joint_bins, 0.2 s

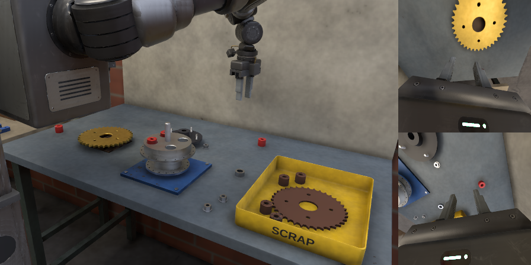R joints 106 15 -122 62 -72 26 56, 652 -231 191, 0 0 -100, 99 -14 0, 40. L joints 115 34 -120 128 -66 7 77, 424 236 182, 0 0 -100, -97 23 0, 42. Torso joints 751. Base. Camera -320 -726 471, 77 53 -36, 58 -81 3

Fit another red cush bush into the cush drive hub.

113 144 144 131 140 100 174 100 121 151 122 133 131 126 83 98 128 128 128 128
